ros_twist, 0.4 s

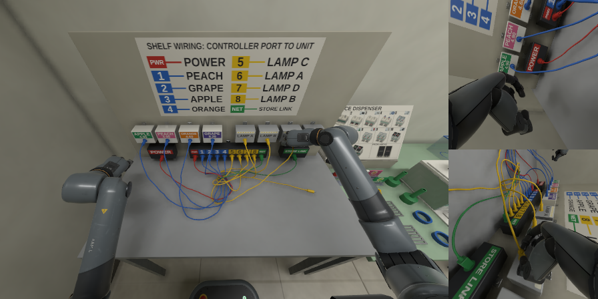R 647 -319 166, 75 -16 -64, 14 99 -8, 1, tips 16 32 108, 25 55 110, 6 45 63, -14 43 56. L 497 401 141, 29 52 -81, -95 25 -18, 16, tips 17 -24 108, 26 -68 109, 6 -44 75, -13 -40 66. Base. Camera 132 -2 622, 71 -2 -70, -3 -100 0

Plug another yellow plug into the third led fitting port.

right_twist: {linear: {x: -0.021, y: 0.008, z: 0.026}, angular: {x: 0.00, y: 0.00, z: 0.00}}
right_gripper: {position: 0.009}
right_thumb: {thumb_x: 0.000, thumb_y: -0.016, thumb_z: 0.000}
right_index: {index_x: 0.002, index_y: 0.019, index_z: 0.001}
right_middle: {middle_x: 0.000, middle_y: -0.003, middle_z: 0.007}
right_ring: {ring_x: 0.000, ring_y: -0.002, ring_z: 0.004}
left_twist: {linear: {x: 0.000, y: 0.000, z: 0.000}, angular: {x: 0.00, y: 0.00, z: 0.00}}
left_gripper: {position: 0.016}
left_thumb: {thumb_x: 0.000, thumb_y: 0.000, thumb_z: 0.000}
left_index: {index_x: 0.000, index_y: 0.000, index_z: 0.000}
left_middle: {middle_x: 0.000, middle_y: 0.000, middle_z: 0.000}
left_ring: {ring_x: 0.000, ring_y: 0.000, ring_z: 0.000}
cmd_vel: {linear: {x: 0.000, y: 0.000}, angular: {z: -0.002}}
